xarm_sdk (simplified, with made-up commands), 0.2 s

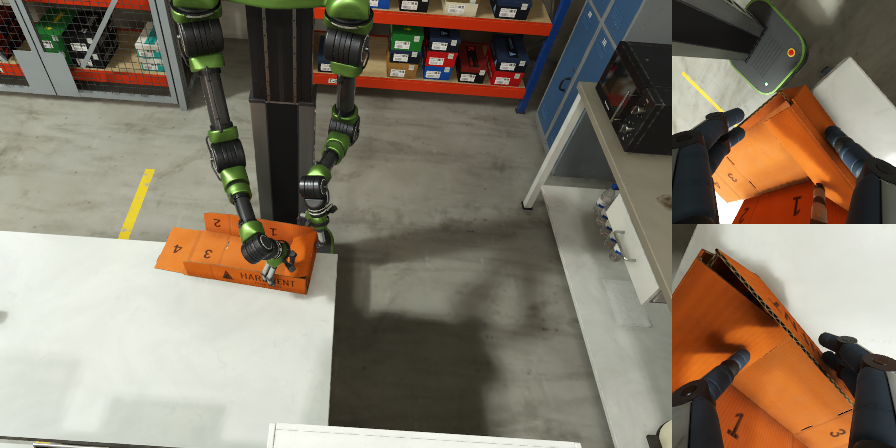R 516 50 887, -6 5 -100, 74 -67 -8, 77, tips 0 -47 145, 12 46 147, -12 49 147. L 363 138 919, -21 -21 -96, 76 58 -29, 89, tips 0 55 145, 12 -51 147, -12 -51 147. Base. Camera 1489 193 2354, -63 2 -77, -4 100 5
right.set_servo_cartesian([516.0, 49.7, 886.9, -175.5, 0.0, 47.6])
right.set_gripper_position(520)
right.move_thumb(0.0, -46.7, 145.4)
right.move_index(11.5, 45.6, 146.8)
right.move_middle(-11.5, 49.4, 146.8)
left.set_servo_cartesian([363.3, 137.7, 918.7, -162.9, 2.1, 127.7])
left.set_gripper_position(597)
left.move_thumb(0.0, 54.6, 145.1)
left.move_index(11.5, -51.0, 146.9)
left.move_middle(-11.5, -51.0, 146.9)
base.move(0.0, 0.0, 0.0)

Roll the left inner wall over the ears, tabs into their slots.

right.set_servo_cartesian([515.8, 50.1, 885.8, -175.9, 0.0, 47.3])
right.set_gripper_position(462)
right.move_thumb(0.0, -43.2, 145.5)
right.move_index(11.5, 41.7, 146.9)
right.move_middle(-11.5, 41.9, 146.8)
left.set_servo_cartesian([356.9, 142.6, 909.1, -170.6, 2.3, 119.8])
left.set_gripper_position(585)
left.move_thumb(0.0, 52.5, 145.2)
left.move_index(11.5, -50.7, 146.8)
left.move_middle(-11.5, -51.2, 146.8)
